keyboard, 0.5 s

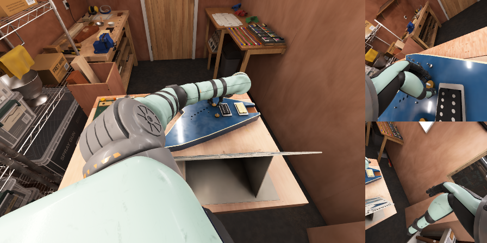R 284 31 125, 0 100 0, 87 0 50, 81, tips 13 -10 103, 18 89 104, 3 90 105. L 162 547 597, 0 100 0, 77 0 -64, 23, tips 13 -22 105, 20 -57 105, 5 -57 106. Base. Head 60 49. Camera 605, 0 75 66, 100 0 0

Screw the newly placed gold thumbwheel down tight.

L> a1 f1 e1 x10 thumb 0 -6 0 index 0 5 0 middle 0 5 0
